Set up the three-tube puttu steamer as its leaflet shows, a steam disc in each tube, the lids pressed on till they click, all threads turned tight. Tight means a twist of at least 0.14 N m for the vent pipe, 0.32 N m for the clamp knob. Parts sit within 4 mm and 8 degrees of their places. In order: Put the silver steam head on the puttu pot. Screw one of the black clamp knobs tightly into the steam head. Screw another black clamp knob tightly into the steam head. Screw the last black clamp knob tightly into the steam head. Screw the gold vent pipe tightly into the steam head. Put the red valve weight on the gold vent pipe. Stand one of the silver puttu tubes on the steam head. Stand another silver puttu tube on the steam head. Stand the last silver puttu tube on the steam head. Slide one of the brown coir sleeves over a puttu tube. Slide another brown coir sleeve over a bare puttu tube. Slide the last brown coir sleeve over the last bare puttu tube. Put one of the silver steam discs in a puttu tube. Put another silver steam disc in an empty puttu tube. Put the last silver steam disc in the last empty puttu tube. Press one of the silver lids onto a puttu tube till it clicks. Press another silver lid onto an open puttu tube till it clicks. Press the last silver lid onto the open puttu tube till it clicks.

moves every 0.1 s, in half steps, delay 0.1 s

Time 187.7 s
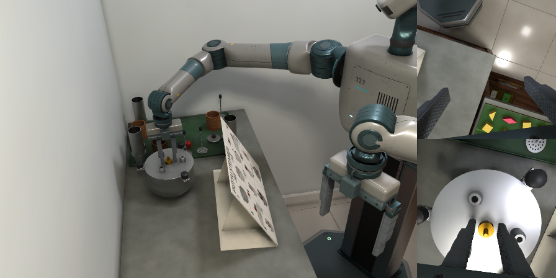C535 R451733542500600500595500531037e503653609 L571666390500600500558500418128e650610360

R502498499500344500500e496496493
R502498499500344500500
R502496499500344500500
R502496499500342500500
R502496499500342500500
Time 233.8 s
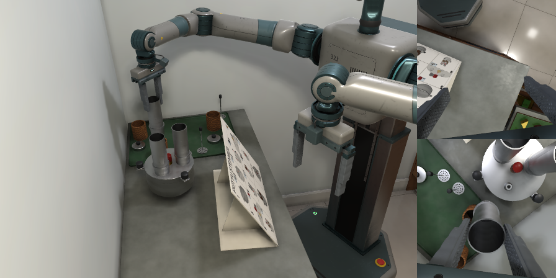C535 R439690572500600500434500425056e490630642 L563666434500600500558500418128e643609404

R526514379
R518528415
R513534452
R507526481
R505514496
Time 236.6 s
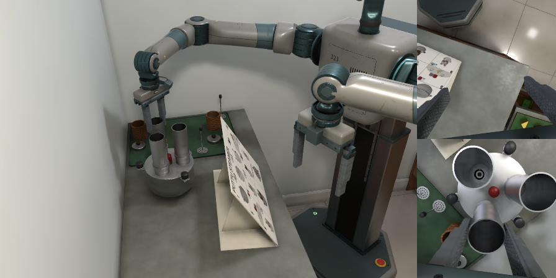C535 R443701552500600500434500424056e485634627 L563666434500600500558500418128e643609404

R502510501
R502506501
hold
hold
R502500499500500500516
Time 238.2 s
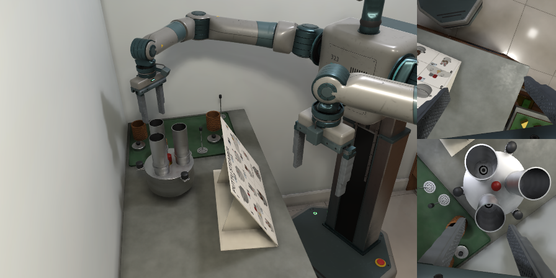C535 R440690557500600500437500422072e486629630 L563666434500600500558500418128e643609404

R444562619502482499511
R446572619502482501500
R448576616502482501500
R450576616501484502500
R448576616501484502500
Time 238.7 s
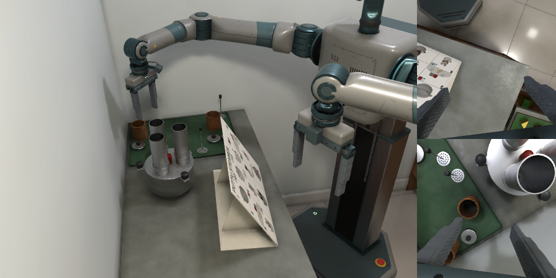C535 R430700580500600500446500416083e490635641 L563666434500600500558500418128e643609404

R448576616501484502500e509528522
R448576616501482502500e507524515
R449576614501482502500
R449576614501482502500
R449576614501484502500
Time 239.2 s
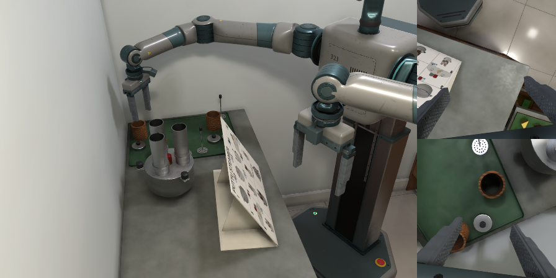C535 R419716603500600500457500410083e492641647 L563666434500600500558500418128e643609404

R449578614501484502500
R453580606501484502500
R459578592501484502500
R471568563501488502500
R484552538
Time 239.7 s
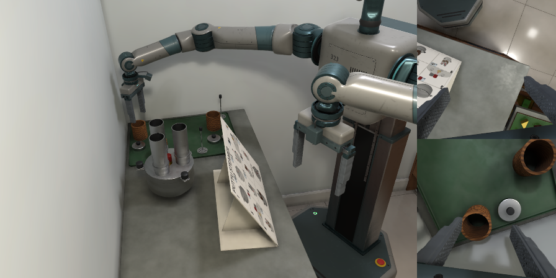C535 R409732624501600499467499405083e491649643 L563666434500600500558500418128e643609404

R495532516502496501500
hold
hold
hold
hold
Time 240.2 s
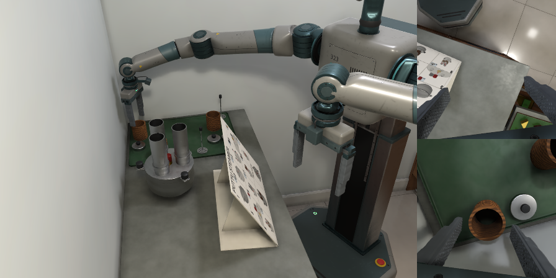C535 R406739629500600500471500404083e489653639 L563666434500600500558500418128e643609404

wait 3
R506494498
hold
hold
R504496499
hold
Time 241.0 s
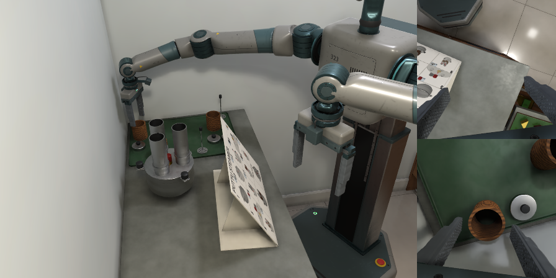C535 R406739629500600500471500404083e490653639 L563666434500600500558500418128e643609404

hold
R504514499
R504532499
R504548499
R504554499
R504546499
R504536499
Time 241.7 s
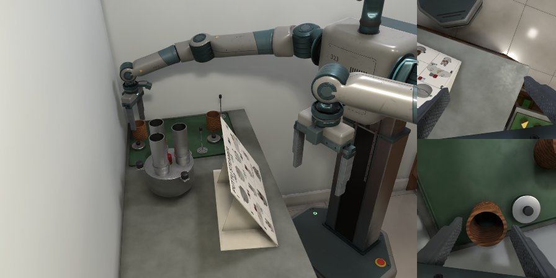C535 R406745629500600500471500404083e489657636 L563666434500600500558500418128e643609404

R504520501
hold
hold
R504498499
R504498499501500502460
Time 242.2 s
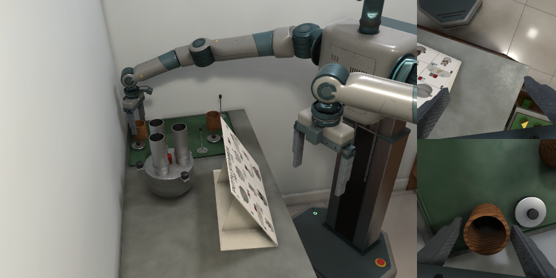C535 R406750629500600500471500404083e489660634 L563666434500600500558500418128e643609404

R504498499501500502460
R504496501500500500460
R504496499498500501490
R504492499498500501490
R505470496500500500490
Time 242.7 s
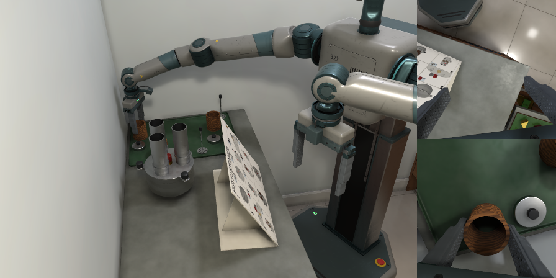C535 R406751629500600500471500404067e489660634 L563666434500600500558500418128e643609404

R508444493
R517408480499500498500
R525384465499502496500
R535372443496502495500
R542372431498502492500
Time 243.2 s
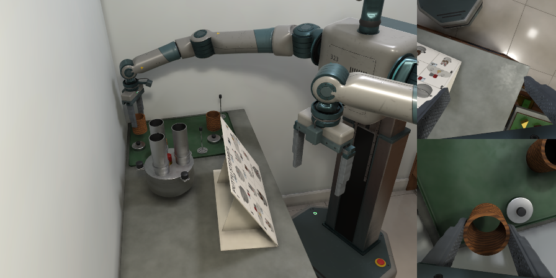C535 R408737626501600500470500405067e490653641 L563666434500600500558500418128e643609404

R545376421498502492500
R548378416498502492500
R549380414498502492500e498446499 Le496504499
R549380414498502492500
R550380416498502492500
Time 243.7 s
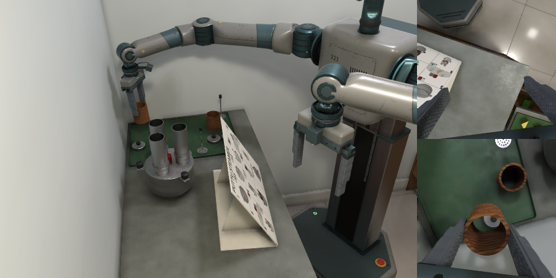C535 R416714610505600498469500405067e492642646 L563666434500600500558500418128e643609404

R549380414498502492500
R549380414498502492500
R548380412498502492500
R549380414498502492500
R549382414498502494500
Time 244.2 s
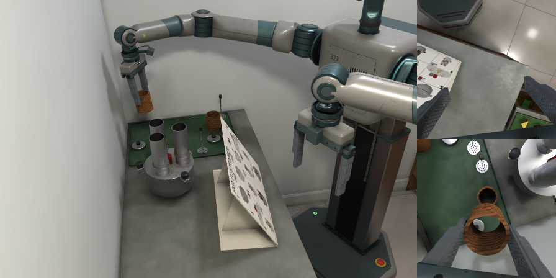C535 R425691593509600497467500405067e491633643 L563666434500600500558500418128e642610404

R549394414498502494500
R547410421498502494500
R536452441
R524490463
R512510484
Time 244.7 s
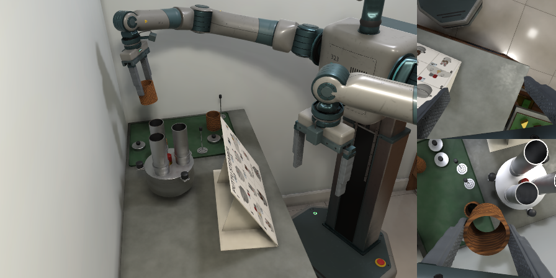C535 R433674578512599496466500406067e489625636 L563666434500600500558500418128e642610404

hold
hold
hold
R504498499
hold
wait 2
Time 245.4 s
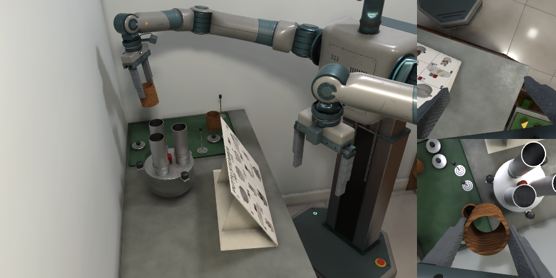C535 R434676577513599495466500406067e489626635 L563666434500600500558500418128e643610404

R502500501
hold
hold
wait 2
B501503500
B506512500
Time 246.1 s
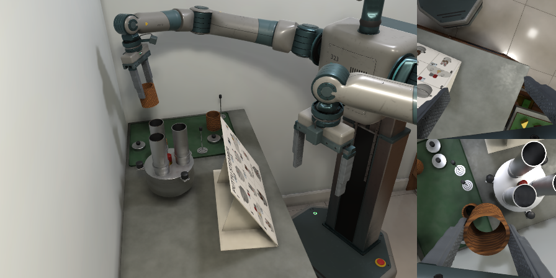C535 R434676577513599495466500406067e489626635 L563666434500600500558500418128e643610404

B513526499
B519539499
B524549500
R505494490 B527554500
B528556500
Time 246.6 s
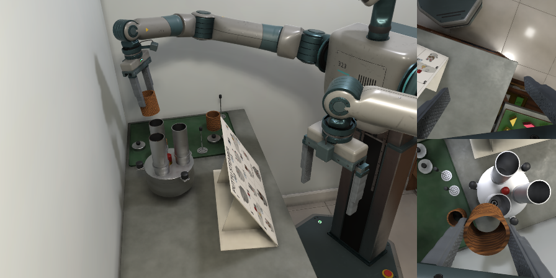C535 R437676558513599495466500406067e491626619 L566667415500600500558500418128e645610388

B526553500
B523547500
B518537499
B512524500
B505511500
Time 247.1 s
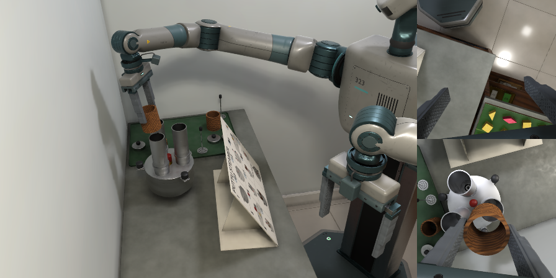C535 R441676532513599496466501406067e496626592 L571667388500600501558500418128e649610360

hold
hold
hold
hold
R504498492500500500500
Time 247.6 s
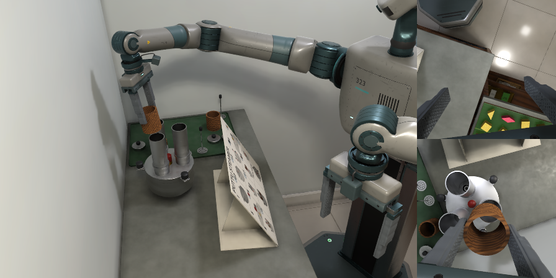C535 R441676532513599495466500406067e496626590 L571666388500600500558500418128e650609357

hold
L504498501
R503496503
hold
hold
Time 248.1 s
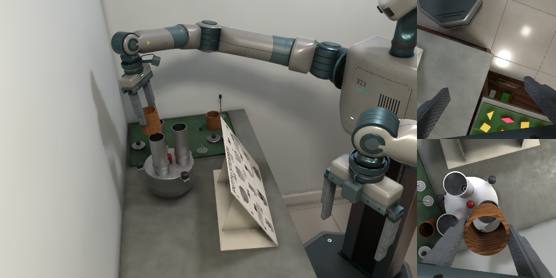C535 R442676531513599495466500406067e496626589 L571666387500600500558500418128e650610357

hold
R504498499
R506502498
R506506500
R508510498
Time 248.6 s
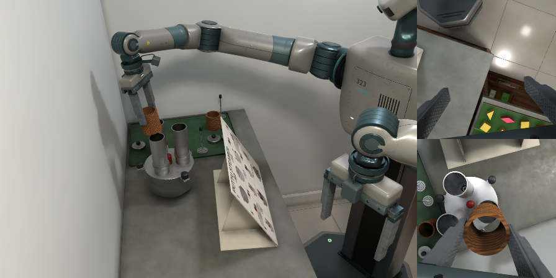C535 R442676531513599495466500406067e496626589 L571666387500600500558500418128e650610357

R508512498
R509512495
R509512495
R509512495
R507510496
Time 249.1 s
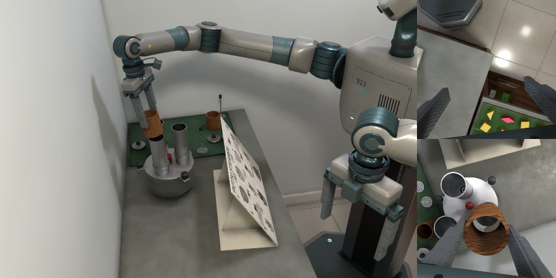C535 R443679530513599495466500406067e496627590 L571666387500600500558500418128e650610357

R508510498
R508512498
R508512498
hold
R508506498
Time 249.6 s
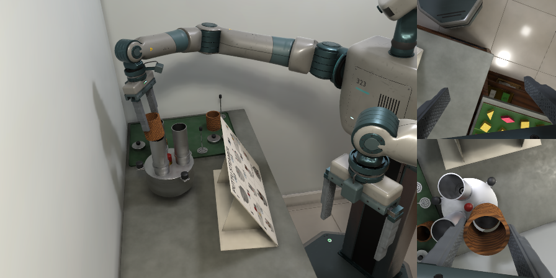C535 R443682530513599495466500406067e497629591 L571666387500600500558500418128e650610357

R511502496
R513502496
R511502496501500502500
R510504497501500504500
R508504498503500510500
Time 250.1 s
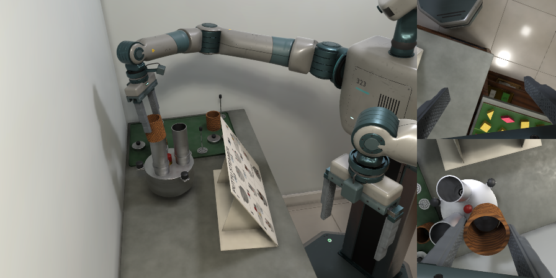C535 R445683529512599495466500406067e497629591 L571666387500600500558500418128e650610357

R508504498504500513500
R508502498505500515500
R508502500505500515500
R508504500504500513500
R506504500503500510500
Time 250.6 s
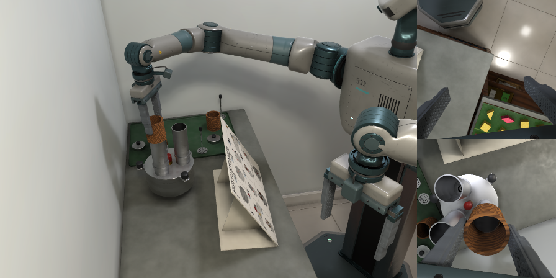C535 R446684529504600498466500406067e498630594 L571666387500600500558500418128e650610357

R504502499502500506500
hold
hold
hold
R504526501
R504554501
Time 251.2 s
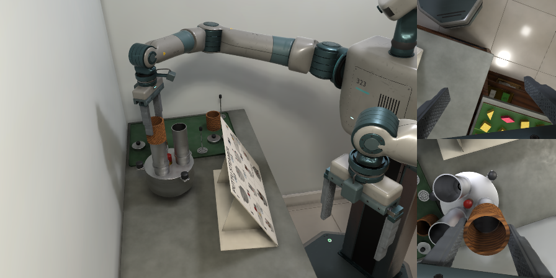C535 R446685529500600499466500406067e498630595 L571666387500600500558500418128e650610357

R502592501
R502612499
R502614499
R502602501e497536497
R502576501e496526495
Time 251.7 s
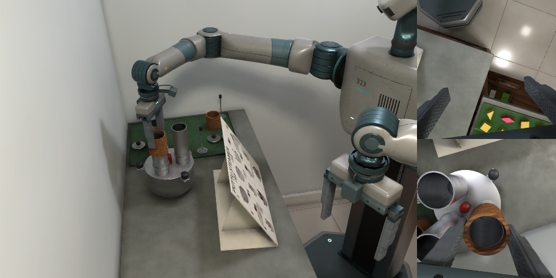C535 R446701529501600500466500406067e498636596 L571666387500600500558500418128e650610357

R504552501e499516496
hold
R504512501
hold
hold
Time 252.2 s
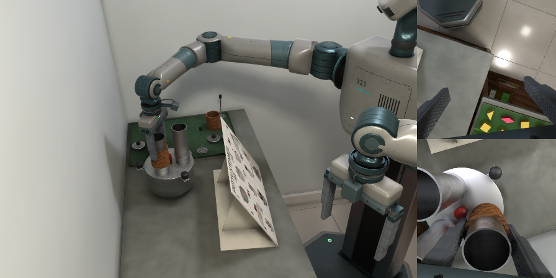C535 R446712529500600499466500406067e498640597 L571666387500600500558500418128e650610357

R502498499501500502514
hold
hold
R502498501500500500500
R502494501
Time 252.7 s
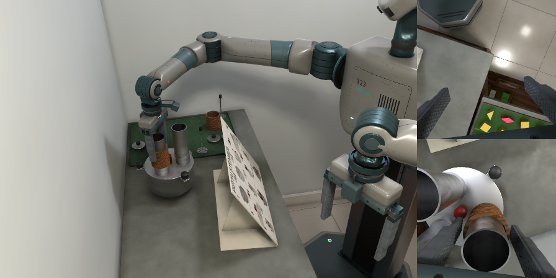C535 R446713529499600500466500406081e498640597 L571666387500600500558500418128e650610357

R502472501
R502444499
R502408499
R502380501
R496368516
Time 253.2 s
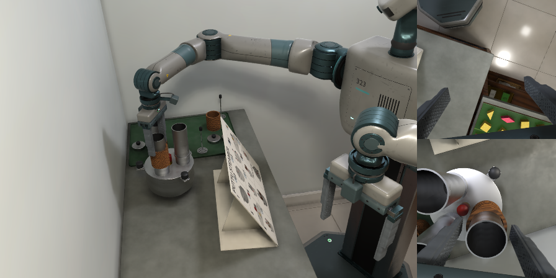C535 R446704529500600499466499406081e498638597 L571666387500600500558500418128e650610357

R486374536
R467414571
R453458600e512484526
R447500621
R448524629
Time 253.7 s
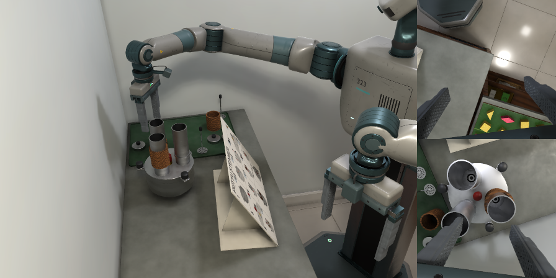C535 R440686539500600499466499406081e500631599 L571666387500600500558500418128e650610357

R458538634
R468542635
R484542639
R499544639
R508554634
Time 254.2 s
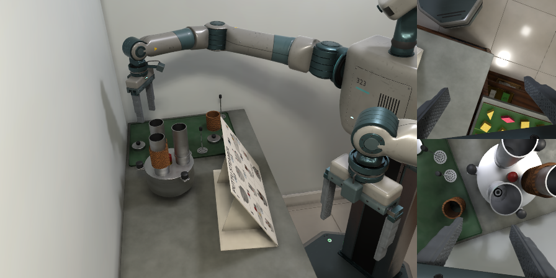C535 R433694566500600499466499406081e505634610 L571666387500600500558500418128e650609357

R514566626
R516588606
R513608584
R511626557
R507634537
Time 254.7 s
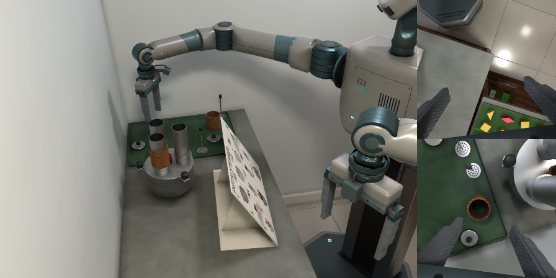C535 R435710588500600499466499406081e513639622 L571666388500600500558500418128e650609357

R506634519
R505626509e490528486
R505604503e488522483
R502576501
R502542499
